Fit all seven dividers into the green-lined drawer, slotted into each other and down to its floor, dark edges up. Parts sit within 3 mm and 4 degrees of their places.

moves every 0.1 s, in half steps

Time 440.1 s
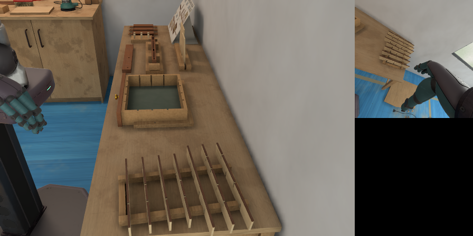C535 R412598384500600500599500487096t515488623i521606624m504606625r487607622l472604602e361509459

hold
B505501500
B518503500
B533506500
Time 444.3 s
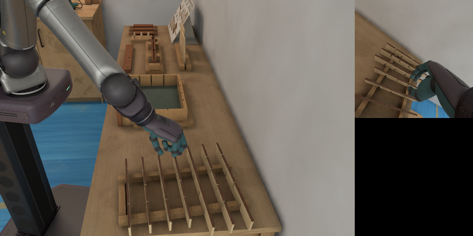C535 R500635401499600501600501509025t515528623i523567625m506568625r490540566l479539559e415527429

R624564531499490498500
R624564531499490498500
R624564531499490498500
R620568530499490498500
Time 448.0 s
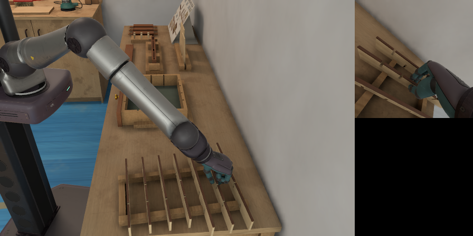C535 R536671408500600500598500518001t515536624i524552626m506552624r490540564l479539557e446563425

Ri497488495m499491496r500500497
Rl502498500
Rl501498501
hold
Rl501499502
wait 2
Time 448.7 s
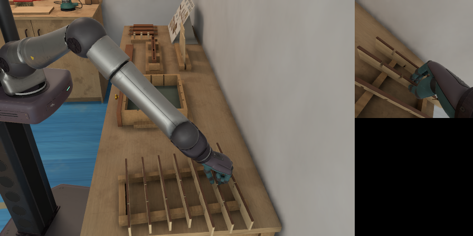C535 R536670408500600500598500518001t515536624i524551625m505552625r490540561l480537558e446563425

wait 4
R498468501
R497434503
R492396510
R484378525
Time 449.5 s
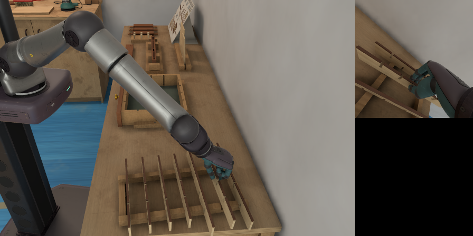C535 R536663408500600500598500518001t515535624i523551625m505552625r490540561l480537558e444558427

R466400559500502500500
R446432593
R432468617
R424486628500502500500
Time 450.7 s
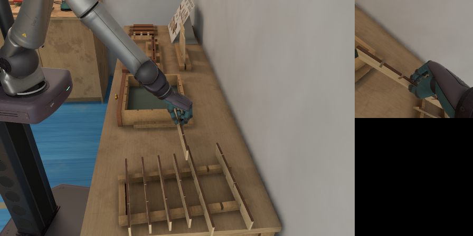C535 R506650462501600500599499515001t515535624i523551625m505551625r490540561l480537558e426528444

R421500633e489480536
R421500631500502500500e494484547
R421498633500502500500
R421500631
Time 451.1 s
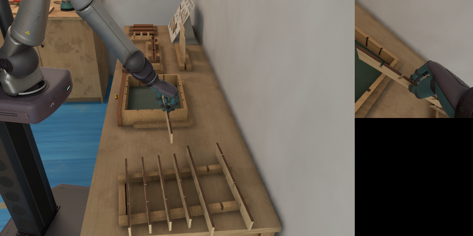C535 R494650484501600500599499513001t515535624i523551625m505551625r490540561l480537558e425525451

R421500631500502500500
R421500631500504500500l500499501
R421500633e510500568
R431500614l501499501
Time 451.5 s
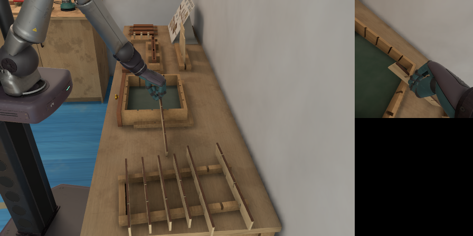C535 R482650505502600500599498511000t515541622i523548624m505547623r490540561l480536558e425524462

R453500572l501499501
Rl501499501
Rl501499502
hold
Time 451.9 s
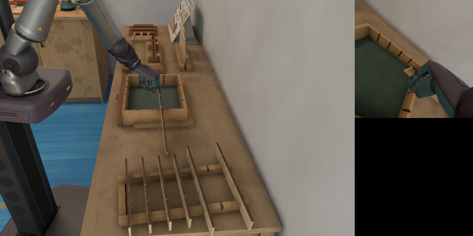C535 R477650514501600500599499511000t515541622i523548624m505547623r490540561l480535560e426525466

hold
R498492486
R500482467
R499468442
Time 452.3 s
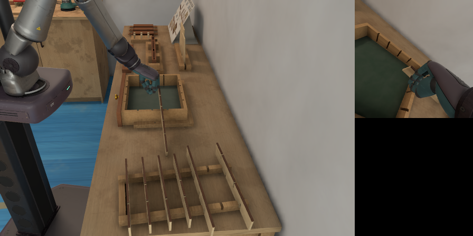C535 R477649512501600500599499511000t515541622i523548624m505547623r490540561l480534560e425524465

R501458425
R499464432
R499476457
hold
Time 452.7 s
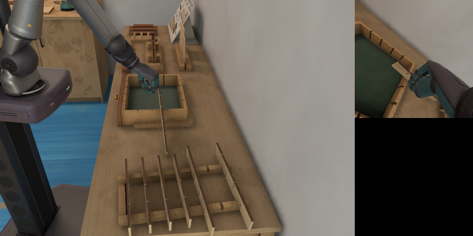C535 R477644503501600500599499511000t515541622i523548624m505547623r490540561l480534560e416519461

R498496494
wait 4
R499498496
hold
hold
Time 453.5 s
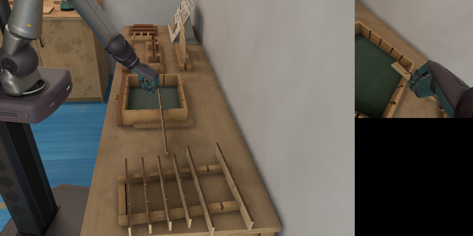C535 R477644502501600500599499511000t515541622i523548624m505547623r490540561l480534560e416518461

hold
R512500474508500500500t501504499i499497498m500503500r500500504l499504499
R528500449516498500500t500484502i502521502m501517502l499503500
R545502420527498501500t500483502i502519502m501517502r500501503
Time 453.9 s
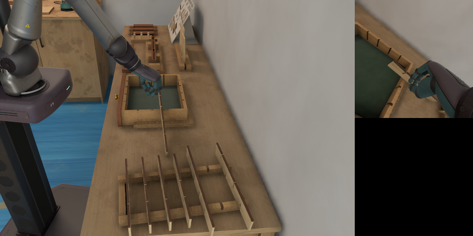C535 R480644498501600505599498512008t515534624i524558625m506557624r490540565l479537560e416519458

R555504403536496503500i501518501m501517502r500500502l500501500e512538356
R559510393540496504500t500494500e512564319
R557518396540496504500l500501500e509584307
R544530422532498502500l500501500e514588341
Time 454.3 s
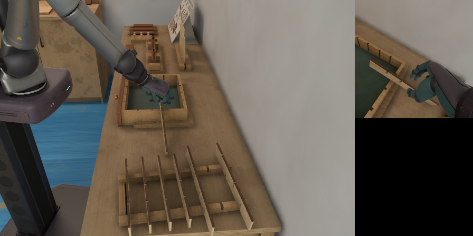C535 R489646483498597525599498513030t515525624i524570625m506569625r490540566l479538560e418527434

R526538456e518578390
R510532485510500499500e520552441
Re514528474
hold
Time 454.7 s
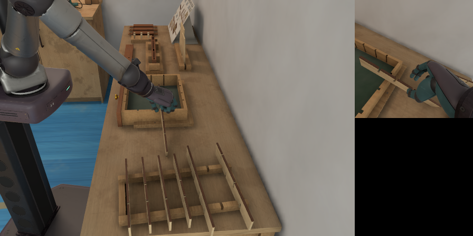C535 R491651480498595531599497513030t515524624i524570625m506569625r490540566l479539560e421537420

hold
R498500501
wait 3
R499500502
hold
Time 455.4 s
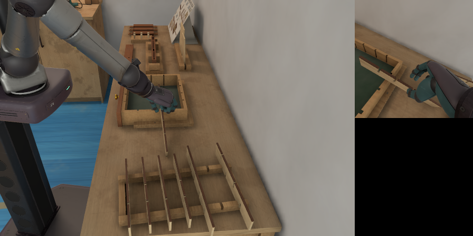C535 R491651480499595531599497513030t515524624i524570625m506569625r490540566l479539560e421537420

hold
hold
hold
R498518507t500504500i499495500m500495500
R499538513499498502500
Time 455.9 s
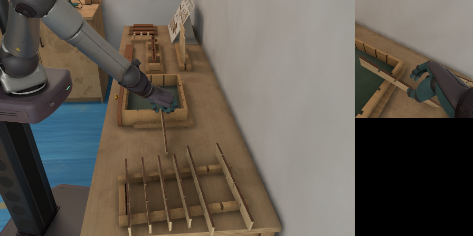C535 R491652481498595532599497513026t515526624i524567626m506567625r490540566l479539560e422537420

R498552517t500504500i500494500m500495500
R500552515t500503500i500495500m500495500
R497540511t500503500i500495500m500495500
R498526507t500503500i500494500m500495500
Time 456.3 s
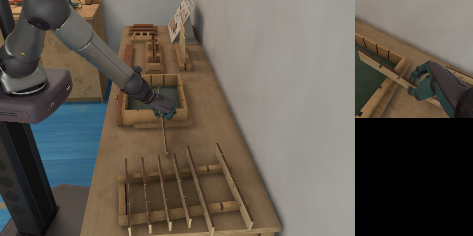C535 R491660483497595531599498514016t515530624i524561626m506561625r490540566l479539560e428544419

R497514505t500504500i500494500m500495500
Rt500504500i500494500m500495500
Rt500504500i500494500m500495500
Rt500504500i500494500m500495500
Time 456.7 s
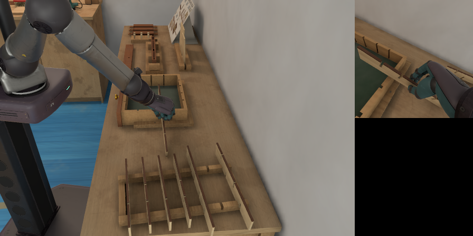C535 R491661484497595531599498514005t515534624i524554626m506554626r490540566l479539560e429546418

Rt500504500m500495499
Rt500504499i499496498m500498499
Rt501512496i498494497m500496497r500501498l500500498
Rt502519493i497491496m499493496r500500497l501500497
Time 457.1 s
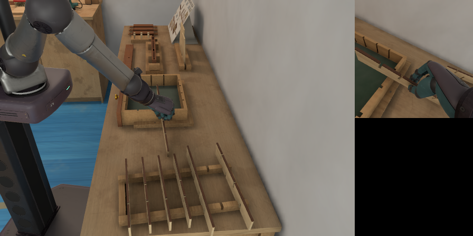C535 R491661484497595531599498514002t515536624i524552626m507553625r490540565l479539559e429546418

Rt502519493i497490496m499492496r500500497
Rt502519493i497489496m499491496r500500497l501501497
Rr500500497
Rr500500497l500500498
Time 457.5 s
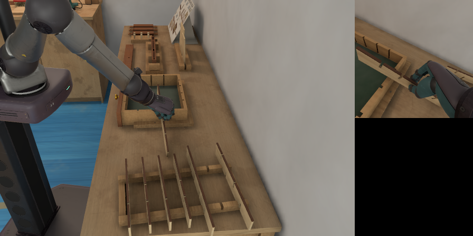C535 R491661484497595531599498514001t515536624i523552626m506552625r490540561l479540555e429546418

Rm499491495l501498501
Rl501499501
Rl502499501
Rl502499502
hold
Rl501499502
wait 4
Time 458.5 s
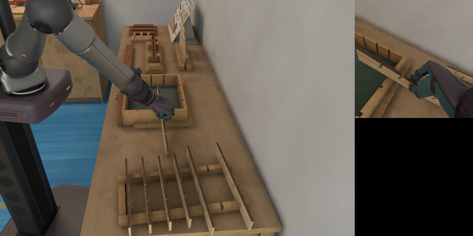C535 R491661484497595531599498514001t515536624i523552626m506552625r491540560l481537558e429546418

R498478501
R495454503498502499500
R487428522493502498500
R475418546489502499500
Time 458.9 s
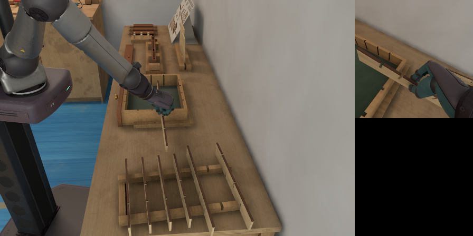C535 R491655485498596529599498513001t515536624i523552626m506552625r491540560l481537558e426540422

R458436577487502497500e474410621
R446462601485502498500e491432631
R436488616483504498500e505454635
R435498621481504497500
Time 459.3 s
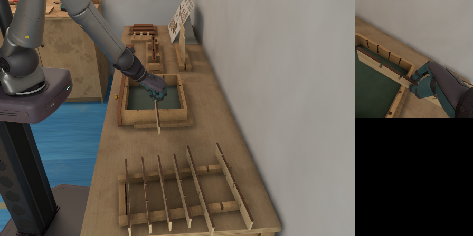C535 R483649500499598521599498512001t515536624i523552626m506552625r491540560l481537558e424527442

R431502624481504497500
R431504622481502497500
R431504622481502497500
R431506622481502499500e510506615
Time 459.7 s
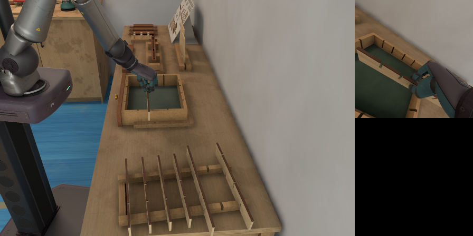C535 R473649520501599511599498511001t515536624i523552626m506552625r491540560l481537558e425524463

R433504621483502498500e513514604
R435504614484502500500e516522593
R443504596487502499500
R454502574489502499500
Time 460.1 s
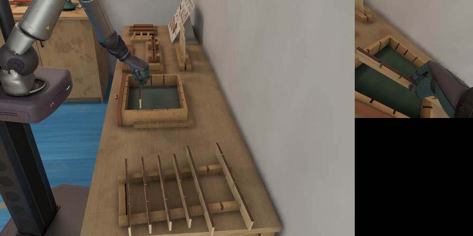C535 R463650537502600502600498510001t515536624i523552626m506552625r491540560l481537558e427527479

R471502545
hold
R494498508
hold
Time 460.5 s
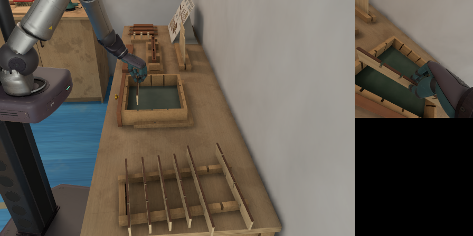C535 R461651542502600500600498509001t515536624i523552626m506552625r491540560l481537558e428528484

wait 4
R499498496
hold
hold
R499508498501502498500
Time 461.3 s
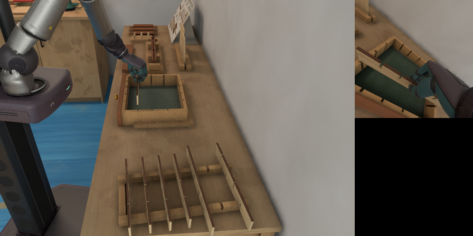C535 R461651541502600500600498509001t515536624i523552626m506552625r491540560l481537558e428528484

R500518500501502496500
R500524500
R500522500
R498516499501500498500
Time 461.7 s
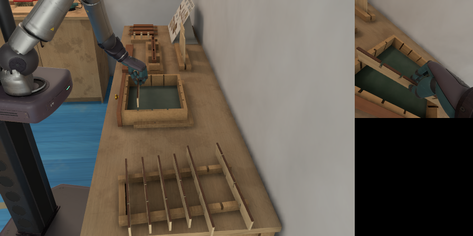C535 R461654542504600500600496508001t515536624i523552626m506552625r491540560l481537558e430531486

hold
hold
hold
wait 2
R498502499
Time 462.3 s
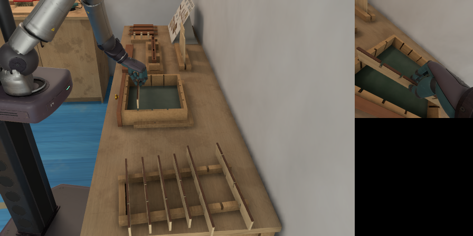C535 R461655542505600501600495508001t515536624i523552626m506552625r491540560l481537558e431532486

R498504501
R498506501
R498508499
R498508499
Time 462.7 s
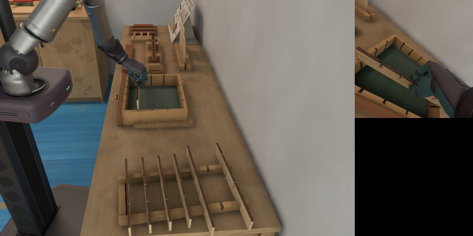C535 R461656542505600501600495508001t515536624i523552626m506552625r491540560l481537558e432532487

R497508497
R498508499
R498510499
R498510499
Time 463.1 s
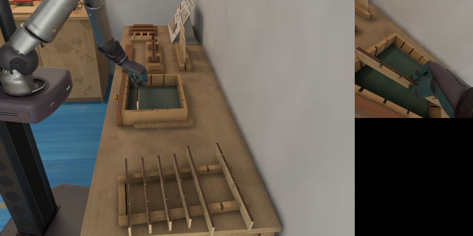C535 R461658542505600501600495508001t515536624i523552626m506552625r491540560l481537558e433534488

R498508499
hold
hold
hold
R499508498
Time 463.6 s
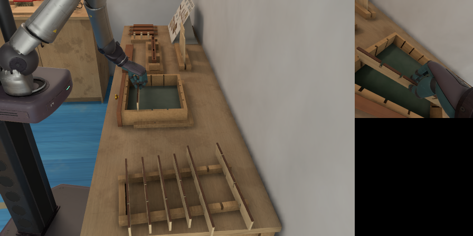C535 R461659542505600501600495508001t515536624i523552626m506552625r491540560l481537558e434534488

R499518496502500501500
R499530496
R497536497504500501500
R498536499
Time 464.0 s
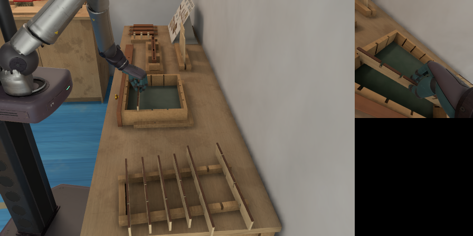C535 R461664542504600502600496508001t515536624i523552626m506552625r491540560l481537558e436537489

R498536499
R498532499
R498530499
R499522498
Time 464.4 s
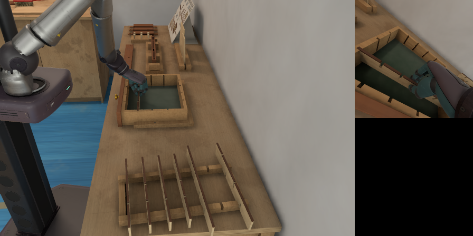C535 R461669542504600503600496508001t515536624i523552626m506552625r491540560l481537558e439542492

R499518498
R499512498
R498508499
hold
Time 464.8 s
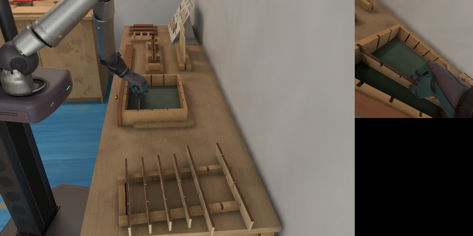C535 R461672542504600503600496508001t515536624i523552626m506552625r491540560l481537558e441544493

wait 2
Rt501510497i499495498m500496498l500499501
Rt500499500i500499500m500499500l500500501
Rt500498500i500502500m500502500l500501500
Rt500496500i500505500m500504500l500501499
Rt500491500i500514499m500513500r500500502l500501500
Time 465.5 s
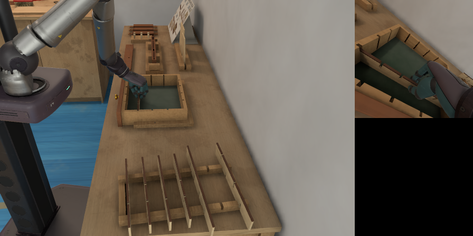C535 R461672542504600503600496508005t515533624i523552626m506554625r491540560l480537558e441544493

Rt500486500i501522498m500515500l500501501
Rt500492500i500516498
Rt500498500i500506499r500500502l500501501
Ri500499500
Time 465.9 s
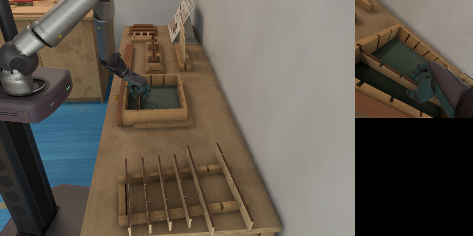C535 R461672542504600503600496508032t515523624i523571625m506569625r491540563l479538559e441544493

Rr500500502l500501501
R498486499r499500502
R498464499
R499434488499500498500r500500502
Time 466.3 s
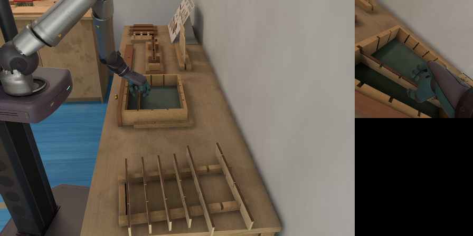C535 R461669542504600503600496508031t515524624i523570625m506569625r490540565l479539560e440543492

R502406470501500496500
R507404440500500494500r500500501
R510424406501500489500
R513452379500498485500e460448420
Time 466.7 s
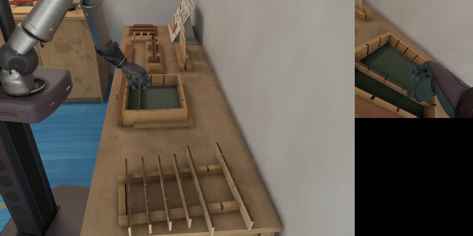C535 R463655532508600503599492508031t515524624i523570625m506569625r490540566l479539560e431531484

R515476362500498485500
R517486355500498485500
R517492353500498485500
R517494353501498487500
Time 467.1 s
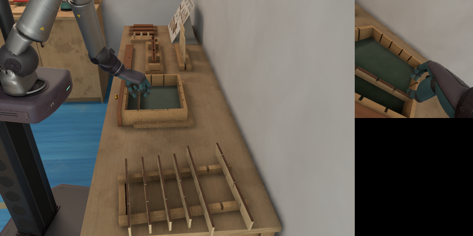C535 R466653509516599503598483510031t515524624i523570625m506569625r490540566l479539560e427526470

R517494355501498487500
R517494355501498489500
R517496355500496492500e475496391
R517496355
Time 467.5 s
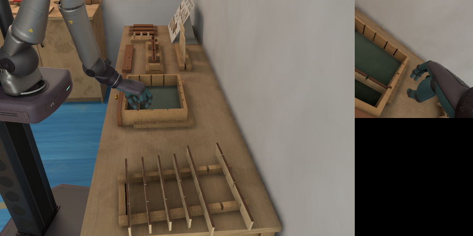C535 R470652487522598504597478511031t515524624i523570625m506569625r490540566l479539560e424524455

R517498353499496496500
R519498354499496498500
R519498354500496500500
R519500354499496502500
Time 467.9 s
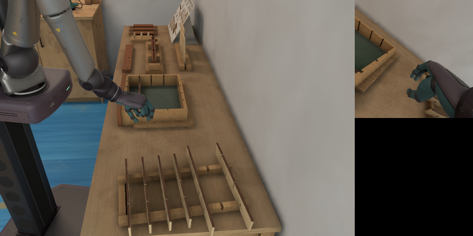C535 R473652464522597505597477513031t515524624i523570625m506569625r490540566l479539560e417524438

R519500354499496504500
R519502354498496507500
R521502354496496509500e428526399
R521502354497498511500
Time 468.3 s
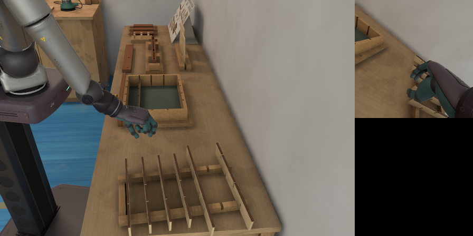C535 R476653441518598504597482515031t515524624i523570625m506569625r490540566l479539560e407527423

R521504354497498513500
R521510354496498516500
R523514351494498516500e361652328
R522518349494498516500e369680342
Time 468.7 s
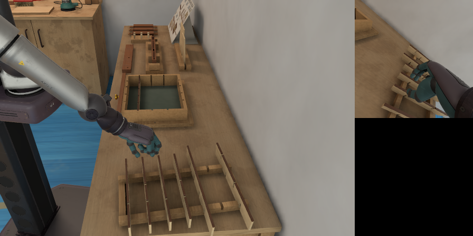C535 R480655418509600503598491518031t515524624i523570625m506569625r490540566l479539560e390540400

R521522352493500514500e400676380
R518524371495500514500e440642423
R513524399497498513500e476600455
R509518431
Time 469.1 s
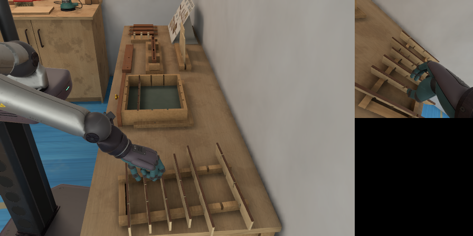C535 R482659398501600501598499518031t515524624i523570625m506569625r490540566l479539560e377565384

R504510462
hold
hold
hold
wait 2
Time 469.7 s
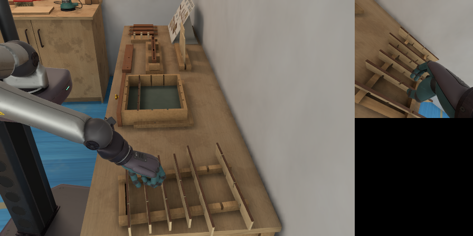C535 R483660394500600501598500518031t515524624i523570625m506569625r490540566l479539560e377569383

hold
R499498504
hold
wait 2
R497520505t500505500i500496500m500495500
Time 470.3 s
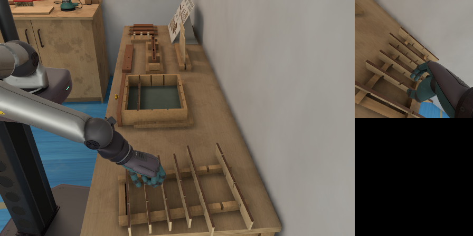C535 R483660395500600501598500518030t515524624i523569625m506569625r490540566l479539560e377569383

R497540505
R497554505t500505500m500495500
R499554504t500505500i500496500m500495500
R499542502t500504500m500495500
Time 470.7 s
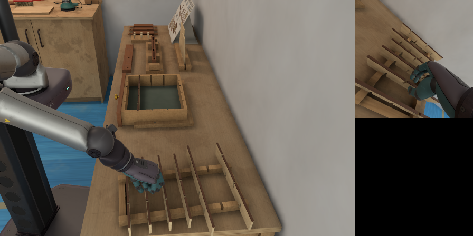C535 R483668395500600501598500518017t515531624i523564625m506562625r490540566l479539560e380572382

R499526502t500504500i500496500m500495500
R499514502t500504500i500496500m500495500
R499504502t500504500i500496500m500495500
Rt500505500i500496500m500495500
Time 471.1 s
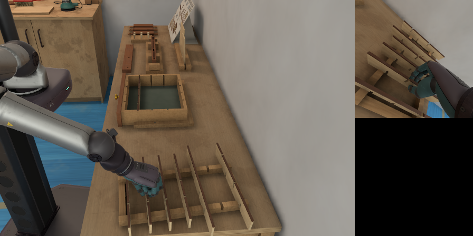C535 R483671395500600501598500518007t515535625i523559625m506556625r490540566l479539560e381573382

Rt500505500i500496500m500495500
Rt500500499i500496500m500499500
Rt500499499i500496500m500500499
Ri500496500
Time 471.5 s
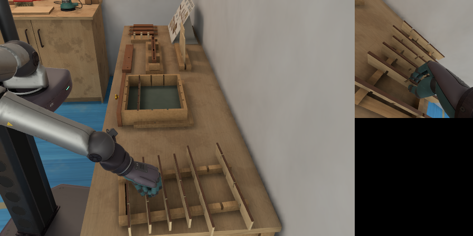C535 R483670395500600501598500518005t515535624i523555625m506555625r490540566l479539560e381573382

Ri500495500
Rt500505499i500499499m500498499
Rt501513496i499497498m500494498r500501498l500500498
Rt502520493i498494496m499491496r500500497l500500497
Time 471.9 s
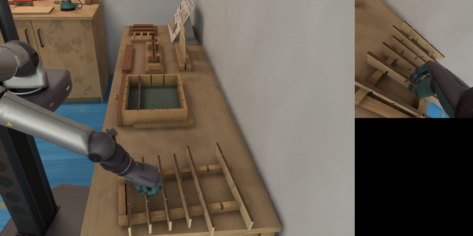C535 R483670395500600501598500518002t515537624i523554625m506554625r490540565l479539559e381573382

Rt502519493i498491496r500500497l501500497
Rl502498499
hold
hold
Rl501499501
hold
Rm500491495l501499501
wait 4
